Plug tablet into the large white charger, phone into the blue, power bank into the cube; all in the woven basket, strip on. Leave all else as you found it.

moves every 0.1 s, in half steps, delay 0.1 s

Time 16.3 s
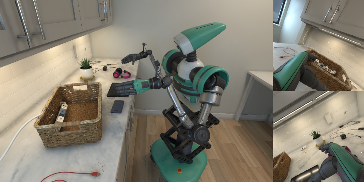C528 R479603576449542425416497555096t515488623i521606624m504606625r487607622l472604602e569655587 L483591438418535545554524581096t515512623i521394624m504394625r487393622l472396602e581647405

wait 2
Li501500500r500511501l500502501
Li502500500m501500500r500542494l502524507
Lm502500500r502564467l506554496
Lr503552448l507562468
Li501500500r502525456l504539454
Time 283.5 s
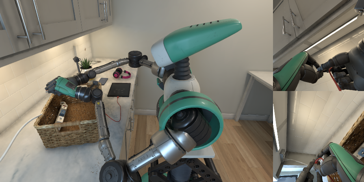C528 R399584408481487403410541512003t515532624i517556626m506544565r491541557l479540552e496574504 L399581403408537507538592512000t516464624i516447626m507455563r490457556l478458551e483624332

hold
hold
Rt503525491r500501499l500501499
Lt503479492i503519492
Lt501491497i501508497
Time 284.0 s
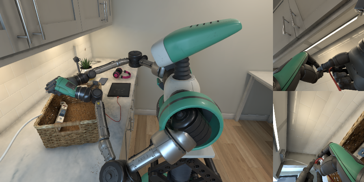C528 R399584408481487403410541512004t515532625i516556626m506545563r490542556l478542551e496574504 L399581403408537507538592512000t516464624i516447626m507455563r490457556l478458551e483624332

Lt500501500i499500500
Li499499500
Lt500502500i499499500
Lt501502500i500498500
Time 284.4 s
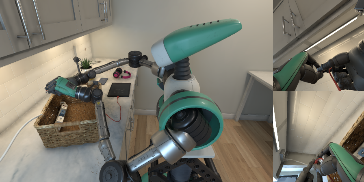C528 R399584408481487403410541512004t515532625i516556626m506545563r490542556l478542551e496574504 L399581403408537507538592512001t515466625i516445626m507455563r490457556l478458551e483624332

Lt501504499i499495499m500500501
Lt500509500i499488499m500500502r500502503l500501501
Lt500509500i499487499m500501507r500502506l501502505
Lt499505500i499490500m500501504r500501505l500502504
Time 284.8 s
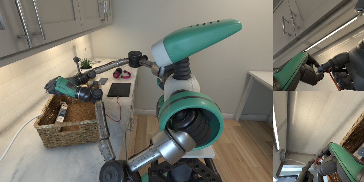C528 R399584408481487403410541512004t514532624i516556626m506545563r490542556l478542551e496574504 L399581403408537507538592512010t515472624i516438625m507455564r490459557l478459551e483624332

Lm500501507r500500503l501502506
Lm500501505r500500502l500501504
Lm500500505r500500502l501501504
Lr500500502
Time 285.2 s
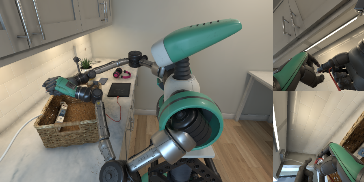C528 R399584408481487403410541512004t514532624i516556626m506545563r490542556l478542551e496574504 L399581403408537507538592512016t515475624i515431625m507457571r490459562l479461557e483624332

Lr500500502
Lr500500502
hold
Lr500501501
L502498495m500500501
L506498489
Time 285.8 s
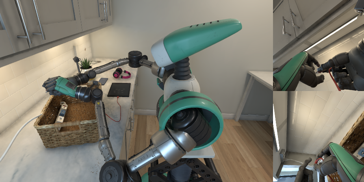C528 R399584408481487403410541512004t514532624i516556626m506545563r490542556l478542551e496574504 L399581403408537507538592512017t515475624i515431625m507456573r490459565l479461559e483624332

L511496477e505498478
L515494466e509498467
L520492453e513500457
L524492443e518502450
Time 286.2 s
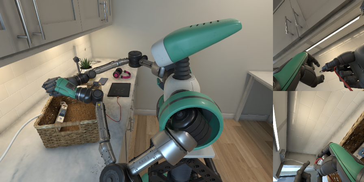C528 R399584408481487403410541512004t514532624i516556626m506545563r490542556l478542551e496574504 L401580399408537508538592512016t515475624i515431625m507456574r490460566l479461559e484624328

L517492457e515502462
L508496483e507500486
Le502500499
hold
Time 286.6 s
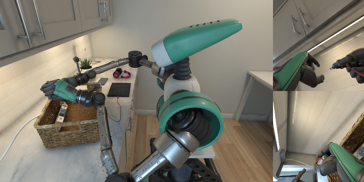C528 R399584407481487403410541512004t514532624i516556626m506545563r490542556l478542551e496574504 L404579391408537508538592512016t515475624i515431625m507456574r490460566l479461559e487625320

hold
R501512497510492511500e498560501 L498502496502504495500
R503524501516484521500t504531487i506471485r500501500e499608498 L495504494504510489500
R500532509518480525500t504532486i506470484 L491506495505514487500
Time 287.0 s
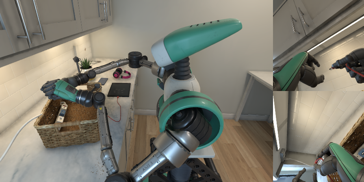C528 R399585407484489402408538510004t514532624i516556626m506545563r490542556l478542551e496578504 L404579391408538509539591512016t515475624i515431625m507456574r490460566l479461559e487624320

R502528508519480526500i506469484 L491506495503516488500
R503528505520480528500 L493506494503516488500
R503526503520480528500 L493506494503514488500
R505528502519480526500 L493506494505514487500
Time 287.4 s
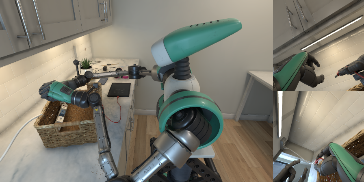C528 R400593408501503400402517499003t512533624i517556626m506545563r490543556l478542551e496600499 L402581390414547521550586509016t515475624i515431625m507456574r490460566l479461559e488622315

R505528502519480526500 L493506494505514487500
R503526501519480526500 L491506495503514488500
R503522501519480526500 L491506495503514488500
R504518500521482526500 L493504494503514488500
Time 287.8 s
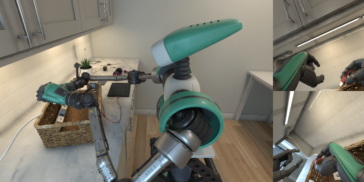C528 R401599409514518403401499485002t511533624i517556626m506545563r490543556l478542551e494606494 L401583390422555531559581506016t515475624i515431625m507456574r490460566l479461559e489620311

R504516500521482526500 L493506494503516488500
R503510501519480526500 L491506495503514488500
R504508500519480526500 L491506495505514487500
R504504500519480526500 L491506495505514487500
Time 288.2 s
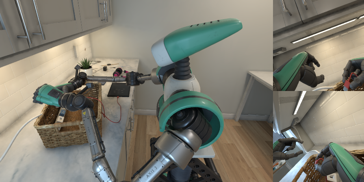C528 R403603409523535409406484470002t510533624i517556626m506545563r490543556l478542551e491605490 L399585389431560540566575502016t515475624i515431625m507456574r490460566l479461559e489616307

R504502500521480526500 L491508495502514486500
R506498499521480526500 L491508495502516486500
R506496499521482526500e485474492 L491508495503516488500
R506496499519482526500 L491508495503514488500
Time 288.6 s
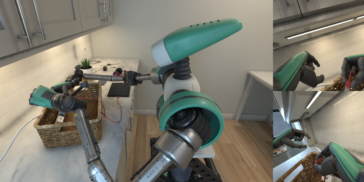C528 R404604410527553419416472454002t510533624i517556626m506545563r490543556l478542551e488601487 L397586388442566548574568496016t515475624i515431625m507456574r490460566l479461559e489612304

R506494499519480526500 L491506495503514488500
R506496499520480524500 L491506495505514487500
R506496499520480524500 L491506495505514487500
R508496498521480526500 L491506495503514488500
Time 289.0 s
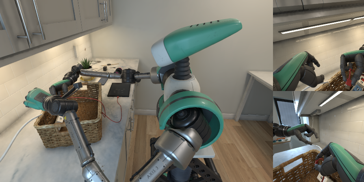C528 R405604410526568432430465438002t510533624i517556626m506545563r490543556l478542551e485597484 L396588388454569556579561490016t515475624i515431625m507456574r490460566l479461559e488609302

R508494498519480526500 L491508495503514488500
R508496498519480526500 L492508497503514488500
R508496498519480526500 L491508495502514486500
R509498500521482526500 L491506495503514488500
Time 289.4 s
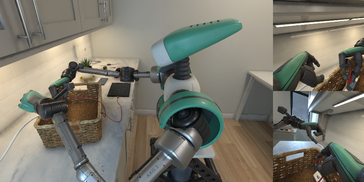C528 R406604410521582446447463424002t510533624i517556626m506545563r490543556l478542551e483593482 L395590387467571562583553483016t515475624i515431625m507456574r490460566l479461559e487606301

R509496500521482526500 L491508495505514487500
R508498498521480526500 L490508498505514487500
R508496498518480525500 L490506498503514488500
R508498498518480525500 L489506496503514488500
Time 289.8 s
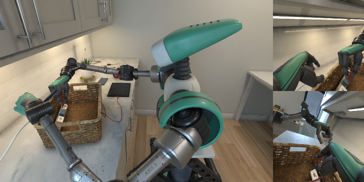C528 R408604411511592461466467412002t510533624i517556626m506545563r490543556l478542551e482589481 L393592386481572567585546475016t515475624i515431625m507456574r490460566l479461559e485604304

R508498498519480526500e499480503 L491508495503514488500
R510498498521480526500 L492508497503514488500
R511498499521480526500 L491508495503514488500
R511498499521480526500 L490508498503514488500
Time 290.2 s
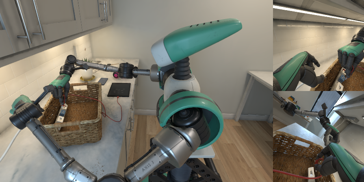C528 R409604411498597475485475404002t510533624i517556626m506545563r490543556l478542551e482586482 L392593386495571570586539467016t515475624i515431625m507456574r490460566l479461559e482604308

R509498500518480525500 L490508498504514485500
R509498500518482525500 L489508496502514486500
R509502500519482526500 L489506496503514488500
R511514499518482525500 L490506498503514488500
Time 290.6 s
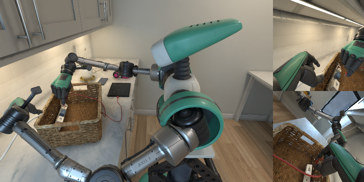C528 R410603411484598486501486401002t510533624i517556626m506545563r490543556l478542551e482585482 L390595385508570571586531460016t515475624i515431625m507456574r490460566l479461559e479602312

R509526500516484519500 L492508497503512488500
R504520500510490511500 L495506498501508493500
hold
L500498500500500500500
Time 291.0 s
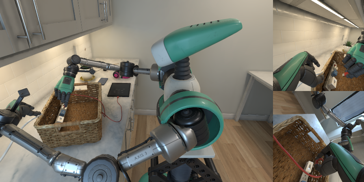C528 R411607412471595494513498401002t510533624i517556626m506545563r490543556l478542551e483585484 L389597385520567572584526453016t515475624i515431625m507456574r490460566l479461559e475600318

hold
hold
hold
R498518501489492505500 L501500497
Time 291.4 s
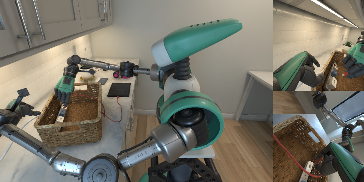C528 R411607412471595494513498401002t510533624i517556626m506545563r490543556l478542551e483585484 L389596385519567572584526453016t515475624i515431625m507456574r490460566l479461559e475600318

R496536502476486509500 L502500495
R492546502474484510500 L504500494
R487546500479488507500 L504498494
R480544496 L503498492
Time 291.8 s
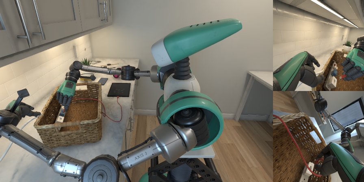C528 R409616411467591476524483404002t510533624i517556626m506545563r490543556l478542551e485595486 L389597384519567572584526453016t515475624i515431625m507456574r490460566l479461559e476600317

R480538494496498502500e496508486 L501498493
R487520495e496500491
R496506500 L502498499
hold
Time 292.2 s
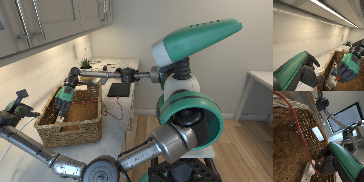C528 R406621410466590474525482405002t510533624i517556626m506545563r490543556l478542551e485596484 L389596383519567572584526453016t515475624i515431625m507456574r490460566l479461559e476600316

hold
hold
hold
R501498502497506495500
R502496504492512488500
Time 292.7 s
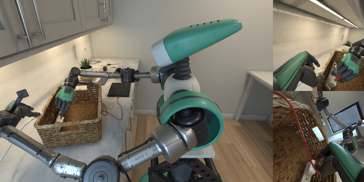C528 R406621410466591474524482405002t510533624i517556626m506545563r490543556l478542551e485596484 L390596383519567572584526453016t515475624i515431625m507456574r490460566l479461559e476600316

R503496505491514486500
R503498505491512486500
R502498504494508492500
hold
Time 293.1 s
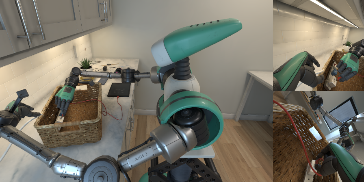C528 R407620411473592472513474404002t510533624i517556626m506545563r490543556l478542551e486597486 L390596383519567572584526453016t515475624i515431625m507456574r490460566l479461559e476600316

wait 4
R500498500
hold
hold
hold
R497504497
R493508494
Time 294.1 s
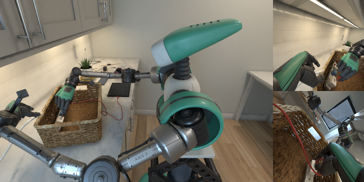C528 R407620411473592471512474404002t510533624i517556626m506545563r490543556l478542551e486597485 L390596383519567572584526453016t515475624i515431625m507456574r490460566l479461559e476600316

R493508494
R497504497
hold
R501500502
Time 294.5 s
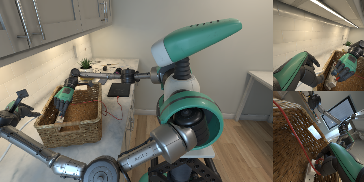C528 R405622410473592471512474404002t510533624i517556626m506545563r490543556l478542551e485598484 L390596383519567572584526453016t515475624i515431625m507456574r490460566l479461559e476600316

R503502501
R503502501
R503502501
hold
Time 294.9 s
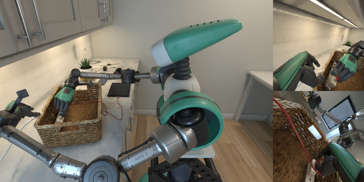C528 R406622411473592471512474404002t510533624i517556626m506545563r490543556l478542551e486598484 L390596383519567572584526453016t515475624i515431625m507456574r490460566l479461559e476600316

R499500503
hold
R498500501505504496500
R497500497512506492500
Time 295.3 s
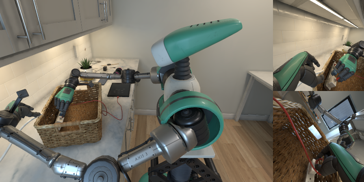C528 R406622411473592472512474404002t510533624i517556626m506545563r490543556l478542551e486598484 L390596383519567572584526453016t515475624i515431625m507456574r490460566l479461559e476600316

R495498494517508490500
R493500490518510487500
R492500488516510488500
R493502490515508489500
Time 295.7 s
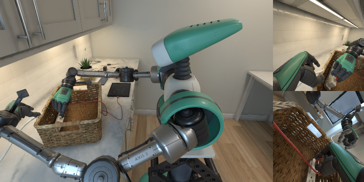C528 R405622410480597486503486401002t510533624i517556626m506545563r490543556l478542551e482592479 L390596383519567572584526453016t515475624i515431625m507456574r490460566l479461559e476600316

R494504492512506492500
R495506494508504494500
R494508496
R494512496
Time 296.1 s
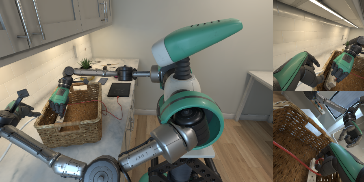C528 R404622409484598493499492400002t510533624i517556626m506545563r490543556l478542551e480590476 L390596383519567572584526453016t515475624i515431625m507456574r490460566l479461559e476600316

hold
hold
R497508499
R498504501
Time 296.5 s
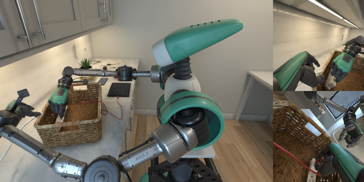C528 R404622409484598493499492400002t511533624i517556626m506545562r490543556l478542551e480590475 L390596383519567572584526453016t515475624i515431625m507456574r490460566l479461559e476600316

R498502501
R498500501
hold
R497502499
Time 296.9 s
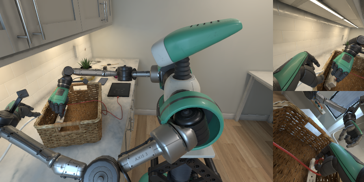C528 R404622409484598493500493400002t511533624i517556626m506545562r490543556l478542551e480590475 L390596383519567572584526453016t515475624i515431625m507456574r490460566l479461559e476600316

R497502499
R497504499
R497506499
R497506499
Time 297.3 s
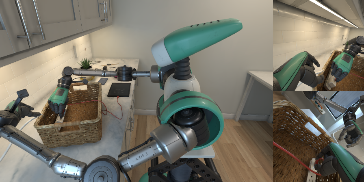C528 R404622409484598492500492400003t511533624i517556626m506545562r490543556l478542551e480590475 L390596383519567572584526453016t515475624i515431625m507456574r490460566l479461559e476600316

R497508499
R497508497
R497508499
hold
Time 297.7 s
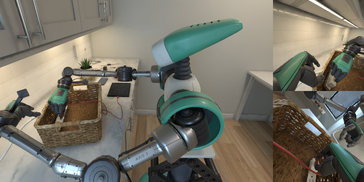C528 R403622409484598492499492400003t511533624i517556626m506545562r490543556l478542551e480590475 L390596383519567572584526453016t515475624i515431625m507456574r490460566l479461559e476600316

hold
hold
R499502498t507529488i505472486m500500501r500500501l500500501
R500498500t505516495i502487494m500501503r500499502l501498502
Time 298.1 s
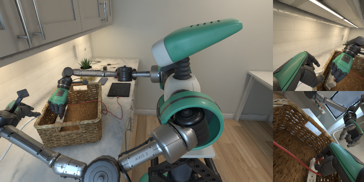C528 R403623409484598493499492400003t511533624i517556626m506545563r490543556l478542551e480590475 L390596383519567572584526453016t515475624i515431625m507456574r490460566l479461559e476600316

R501498502t504500499i499504499m500500506r500499505l501499504
R503496501t504494500i499510499m500499506r500498505l500498504
R504490500t504493500i498511499m500499506l500499503
R509484500i498510500r500500502
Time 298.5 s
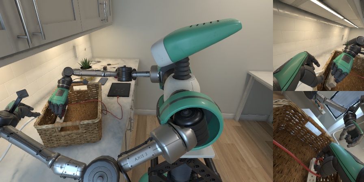C528 R404622409484598493500492400011t515528624i516564625m506544569r490541561l478540555e480590476 L389596383519567572584526453016t515475624i515431625m507456574r490460566l479461559e476600316

R512480503t501496501i499503501m500500502r500500502l500500502
R512480503t500499501m500500502
R507488501t499501500m500500502r500500502e502490510
R503496501m500500502r500500502l501500502
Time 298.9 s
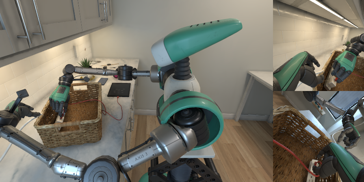C528 R406618409484598492500492400016t516525625i515568626m506544572r490541563l478540557e481589478 L390596383519567572584526453016t515475624i515431625m507456574r490460566l479461559e476600316

Rm500500502 L500500500
hold
Rt500502500i500496500r500499501l500499501
Rt500504500i501494500
Rt500504500i501493500
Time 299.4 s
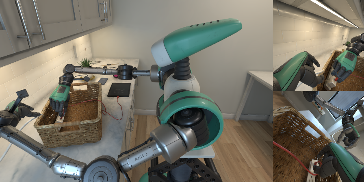C528 R406619410484598492500492400012t515527624i515566626m507544574r490541565l479539559e481588478 L389596383519567572584526453016t515475624i515431625m507456574r490460566l479461559e476600316

Rt500504500i501493500
Rt500504500i501494500
Rt500504500i501494500
Rt500504500i501494500
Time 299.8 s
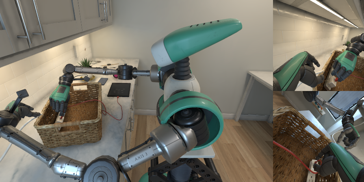C528 R406619410484598492500492400004t515532624i516558626m506544574r490540566l478539560e481588478 L389596383519567572584526453016t515475624i515431625m507456574r490460566l479461559e476600316

Rt499504500i500494499
Rt499504500i500493499
Rt500504500i501494498
Rt500505500i501495499
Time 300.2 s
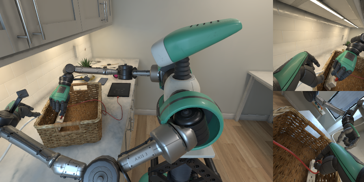C528 R406619410484598492500492400000t515536624i516552626m506544574r490540566l478539560e481588478 L389596383519567572584526453016t515475624i515431625m507456574r490460566l479461559e476600316

Rt500505500
Rt500506500
Rt500507498i501493498
Rt501518493i503482493m500499498r500500498l501501498
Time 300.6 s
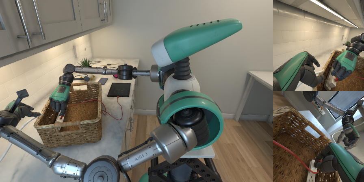C528 R406618410484598492500492400000t515539625i517553626m506544574r490540566l478539560e481588478 L390596383519567572584526453016t515475624i515431625m507456574r490460566l479461559e476600316

Rt503527487i505472486m500500497r500500497
Rt503530485i506470484m500500497l501501497
Ri506472485m500500497r500500497
Rm500500497r500500497l500500498
Rm500500497l500500498
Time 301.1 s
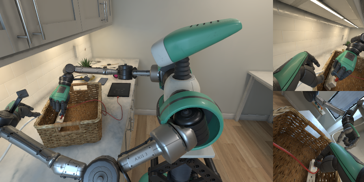C528 R406619410484598492500492400000t516540625i517550625m506544569r490540561l479540556e481588478 L390596383519567572584526453016t515475624i515431625m507456574r490460566l479461559e476600316

Rm500500497r500500497l500500498
Rm500500497l500501498
R499502498m500500497r500501497l500501498
R497506499m500500497l500501498
R496510500m500500497l500501498
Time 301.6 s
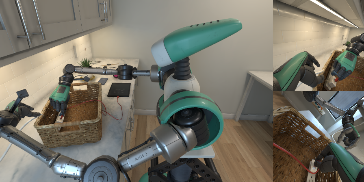C528 R406619409484598492500492400000t516540625i517550625m507544565r491541558l479541553e481588478 L390596383519567572584526453016t515475624i515431625m507456574r490460566l479461559e476600316

R496512500m500501498r499501498
R494514501l500501499
R492516502r499501499
R491520500t502528487i505474486r500502499
